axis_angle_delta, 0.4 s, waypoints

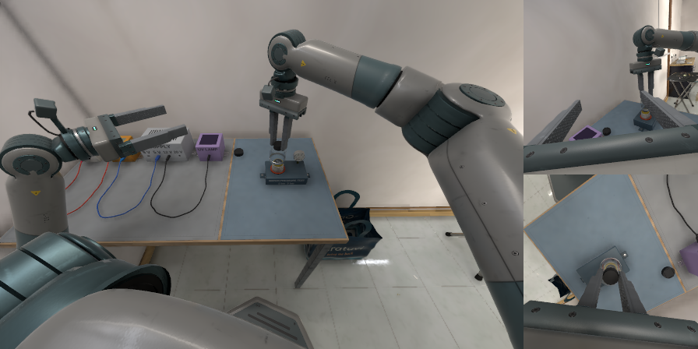R 592 149 171, -1 0 -100, 31 95 0, 33. L 438 410 288, 89 -46 -7, -46 -89 0, 128. Camera 129 32 527, 64 24 -73, 36 -93 0

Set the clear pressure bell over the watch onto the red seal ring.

right position: 1.3 -0.1 -1.1; rotation: 0.00 -0.01 1.00 6.2; gripper: 2.6
left position: 0.0 0.0 0.0; rotation: 0.50 -0.86 -0.04 0.1
